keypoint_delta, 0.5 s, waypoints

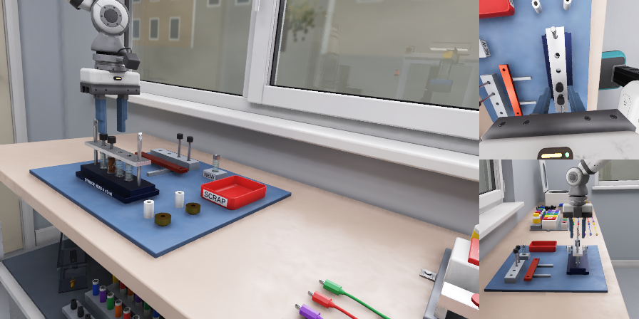R -269 138 689, 1 100 1, -62 1 -78, 34. Base. Camera 284, 3 26 97, 99 -10 0

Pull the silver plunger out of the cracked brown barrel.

R499528500500500499500500499 B500500500
